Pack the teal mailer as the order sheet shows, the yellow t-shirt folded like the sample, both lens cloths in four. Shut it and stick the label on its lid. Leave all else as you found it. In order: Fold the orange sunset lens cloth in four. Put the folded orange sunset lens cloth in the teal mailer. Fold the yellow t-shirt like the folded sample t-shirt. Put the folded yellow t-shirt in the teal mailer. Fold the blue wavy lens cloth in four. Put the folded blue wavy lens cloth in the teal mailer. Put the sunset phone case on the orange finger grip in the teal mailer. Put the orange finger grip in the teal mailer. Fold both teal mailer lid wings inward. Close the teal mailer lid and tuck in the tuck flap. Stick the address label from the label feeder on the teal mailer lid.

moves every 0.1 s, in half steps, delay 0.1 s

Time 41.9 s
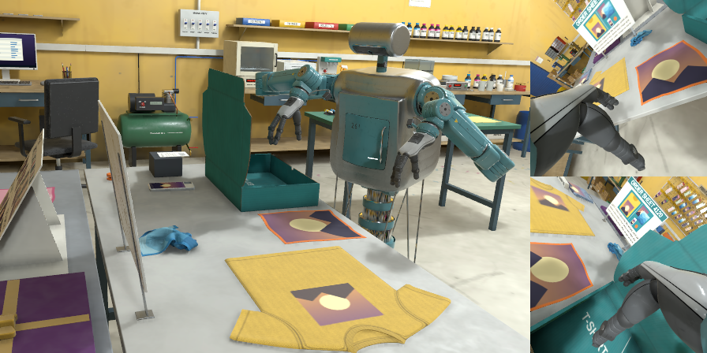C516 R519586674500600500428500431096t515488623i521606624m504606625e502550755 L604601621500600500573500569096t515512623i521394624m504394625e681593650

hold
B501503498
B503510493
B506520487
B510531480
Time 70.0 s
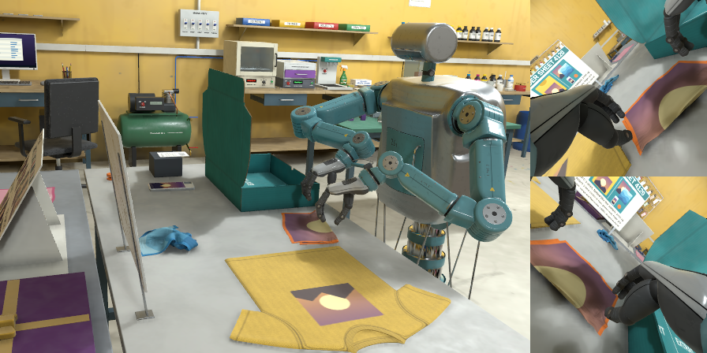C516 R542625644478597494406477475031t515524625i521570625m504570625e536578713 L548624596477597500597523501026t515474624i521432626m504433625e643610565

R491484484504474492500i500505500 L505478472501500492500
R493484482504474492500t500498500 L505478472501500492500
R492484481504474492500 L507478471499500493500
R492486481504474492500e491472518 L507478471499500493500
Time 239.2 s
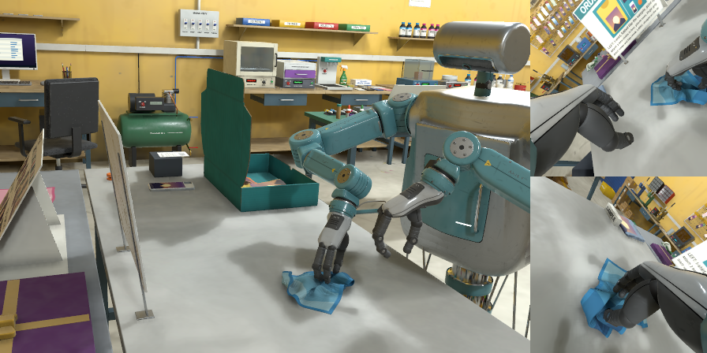C516 R540633528500600500442500419037t515521624i521573626m504573625e530580618 L564601489500600500596500529036t515479624i521428625m504428625e648577462

R500464500 L492510499
R498468501 L489510499
R497474505 L486512499
R491476511500502500500 L483512501
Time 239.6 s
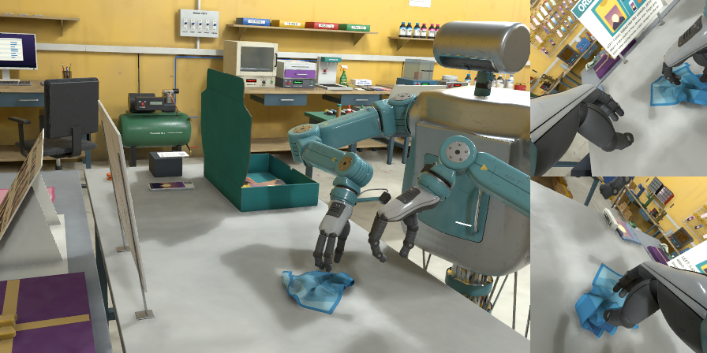C516 R540626529500600500442500419037t515521624i521573626m504573625e529577618 L563603489500600501596500529036t515479624i521428625m504428625e647578463

R481478521500506500500 L477514504
R475478532500508500500 L471516506500498500500
R470478539500510500500 L465518509
R468478543500510500500e491480545 L464516510498496501500
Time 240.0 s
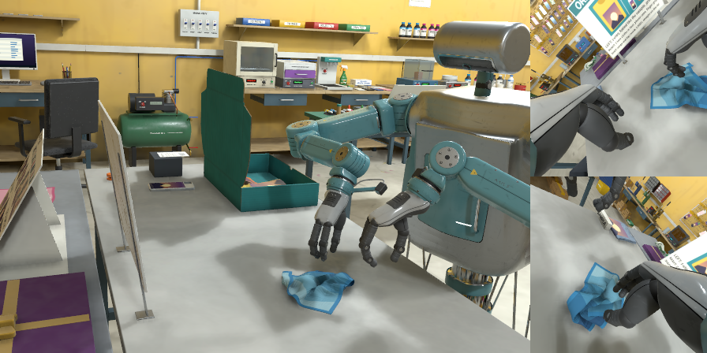C516 R537621533500600500439500421037t515521624i521573626m504573625e528574622 L558606489500600501596500529036t515479624i521428625m504428625e644579464

R465480545500510500500 L464516510
R465482545500510500500 L465516509500496500500
R467484544502510499500 L467516507
R470486539502510499500 L470512507500498500500
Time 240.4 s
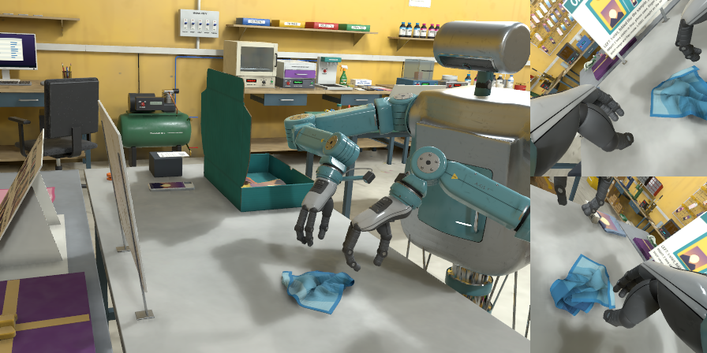C516 R530617542500600500433499425037t515521624i521573626m504573625e526571632 L550609491500600500595500532036t515479624i521428625m504428625e637581468

R478490529500508500500 L477510507498498501500
R484492521500506500500 L484508506
L491504502500498500500
R497498503
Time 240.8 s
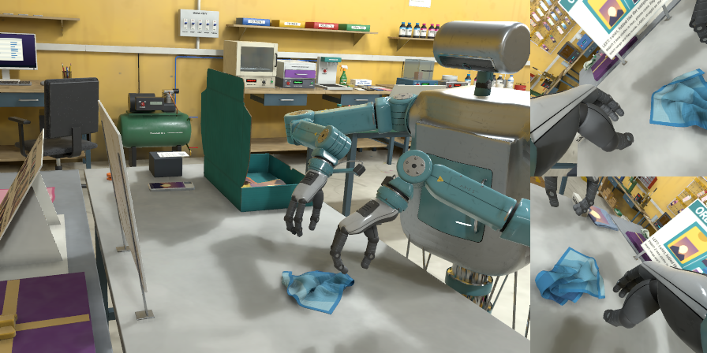C516 R526615549500600500429500429037t515521624i521573626m504573625e526569639 L545611493500600500594500533036t515479624i521428625m504428625e633582471

hold
hold
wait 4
R495508491 L495508507500504500500
R492516481 L488518513500506500500
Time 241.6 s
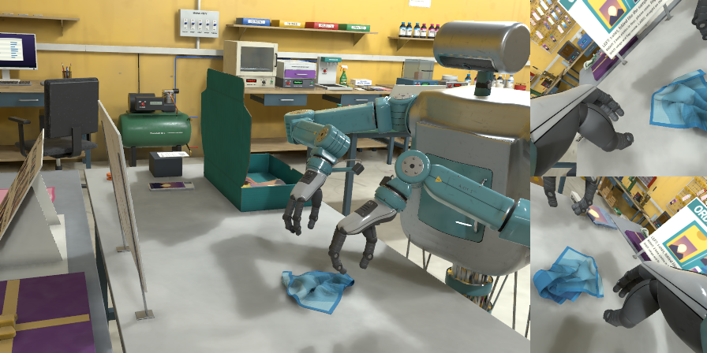C516 R525614549500600500429500430037t515521624i521573626m504573625e526569639 L545612493500600500594500534036t515479624i521428625m504428625e632582471

R488524471 L480526520500508500500
R486526465 L477532522500512500500
R483530459 L475538526500514500500
R482532457e503510463 L474540528500514500500
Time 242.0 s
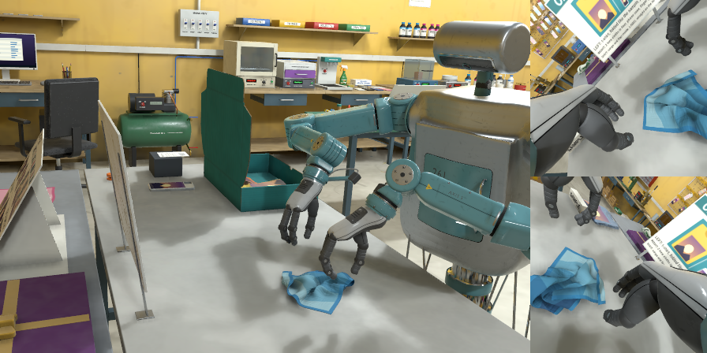C516 R522619543500600500429500430037t515521624i521573626m504573625e527571634 L541618497500600500596500526036t515479624i521428625m504428625e630584473

R483534459e504510465 L475540526500512500500
R484534466e504512468 L478538524500510500500
R489532472 L483536520501508502500
R492528481 L486532512
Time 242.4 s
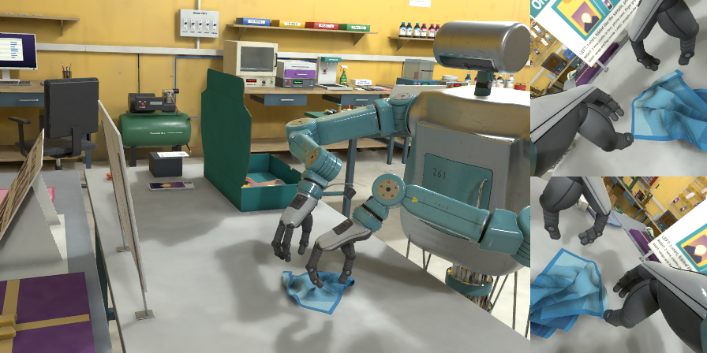C516 R518626535500600500429501430037t515521624i521573626m504573625e527574626 L536626503501600500598499518036t515479624i521428625m504428625e626587478

R495526488 L492528506498502501500
R499524496 L498524504
R500522497 L500524503
R499524498 L498524501
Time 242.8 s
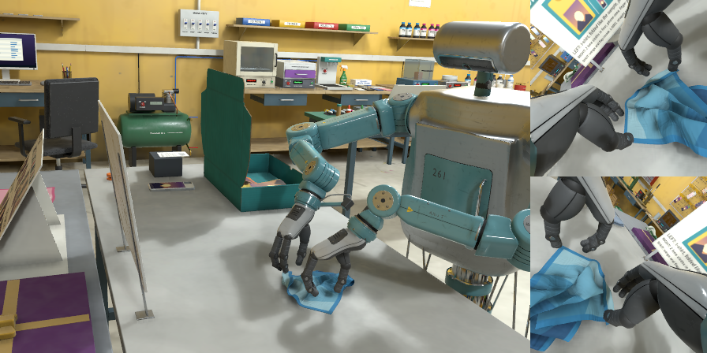C516 R518632533500600500429500430037t515521624i521573626m504573625e528577623 L534632504500600500599500517036t515479624i521428625m504428625e626590480

R499524498 L498524501
R499520498 L498520501
R502518499 L500518500e501500502
R502518499 L500516500
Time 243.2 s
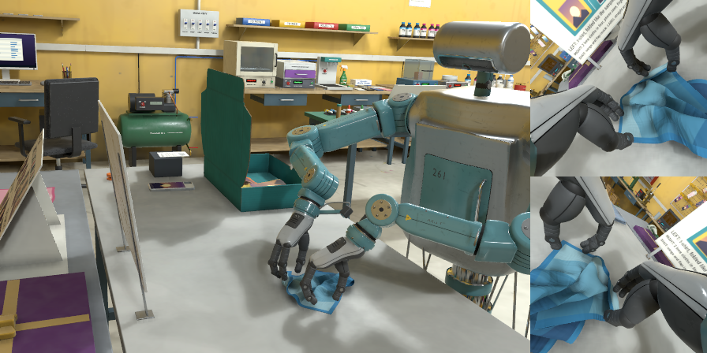C516 R517636532500600500429500430037t515521624i521573626m504573625e529579623 L534636504500600500599500517036t515479624i521428625m504428625e626592481

R500514500 L500514500
R500510500 L498510501
L498504501
R500504500 L500502500
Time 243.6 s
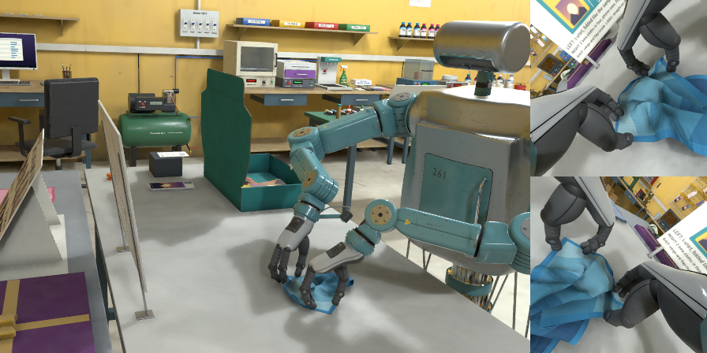C516 R517638532500600500429500430037t515521624i521572625m504573625e530580623 L534639505500600500599500517036t515479624i521428625m504428625e626592482

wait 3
Rt500504500i500495500m500495500 Lt500495500i500504500m500505500
hold
Rt500504500i500495500m500495500 Li500504500m500505500
Rt500503500i500495500m500495500 Lt500497500i500504500m500505500
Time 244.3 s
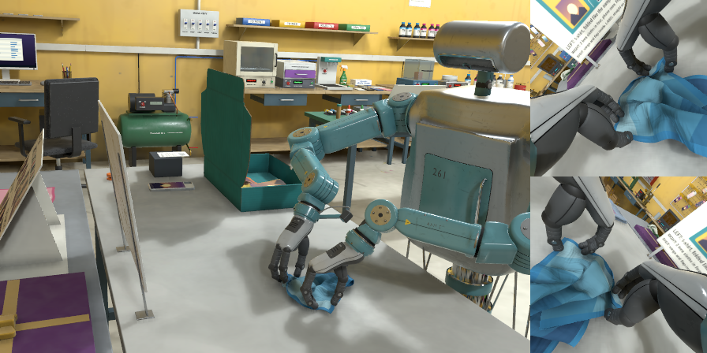C516 R517638532500600500429500430029t515524624i521568625m504569625e530580622 L534639505500600500599500517029t515475624i521431625m504432625e626592482

Rt500503500i500495500m500495500 Lt500497500i500504500m500505500
Rt500503500i500495500m500495500 Li500504500m500505500
Rt500504500i500495500m500495500 Lt500497500i500504500m500505500
Rt500504500i500495500m500495500 Lt500497500i500504500m500505500
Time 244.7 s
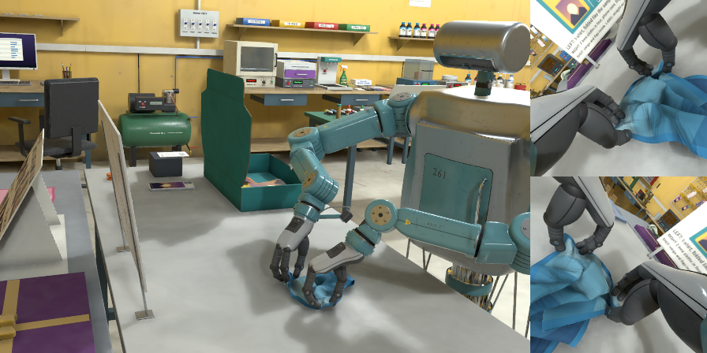C516 R517638532500600500429500430021t515527624i521563625m504563626e530580622 L534639505500600500599500517021t515472624i521436625m504437625e626592482

Rt500504500i500495500m500494500 Lt500496500i500504500m500505500
Rt500504500i500495500m500494500 Lt500496500i500504500m500505500
Rt500504500i500495500m500494500 Lt500496500i500504500m500505500
Rt500504500i500495500m500494499 Lt500496500i500505500m500505500
